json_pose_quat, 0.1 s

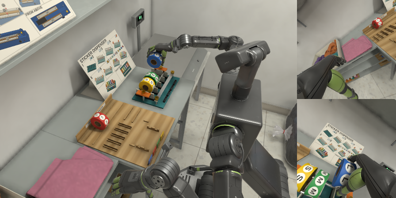R 487 -401 983, 36 8 -93, 93 -12 35, 86, tips 14 -4 125, 24 96 125, 6 98 125, -10 43 56, -22 42 51. L 309 438 1020, -1 0 -100, -100 0 1, 96, tips 15 12 123, 21 -106 124, 4 -106 125, -13 -107 122, -28 -104 102. Base. Camera 147 783 1792, 23 -70 -68, -95 -31 0
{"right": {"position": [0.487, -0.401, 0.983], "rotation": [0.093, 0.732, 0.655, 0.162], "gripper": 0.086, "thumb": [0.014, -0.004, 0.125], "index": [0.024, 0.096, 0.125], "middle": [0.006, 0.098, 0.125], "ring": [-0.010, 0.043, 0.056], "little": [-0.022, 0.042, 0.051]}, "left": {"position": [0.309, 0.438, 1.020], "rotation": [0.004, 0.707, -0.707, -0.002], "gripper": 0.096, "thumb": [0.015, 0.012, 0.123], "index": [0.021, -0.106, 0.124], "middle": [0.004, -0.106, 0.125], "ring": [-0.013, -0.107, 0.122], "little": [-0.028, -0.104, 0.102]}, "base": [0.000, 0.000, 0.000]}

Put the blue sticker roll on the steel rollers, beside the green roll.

{"right": {"position": [0.486, -0.404, 0.944], "rotation": [0.087, 0.735, 0.653, 0.160], "gripper": 0.071, "thumb": [0.015, 0.011, 0.128], "index": [0.023, 0.085, 0.127], "middle": [0.006, 0.089, 0.125], "little": [-0.021, 0.042, 0.051]}}
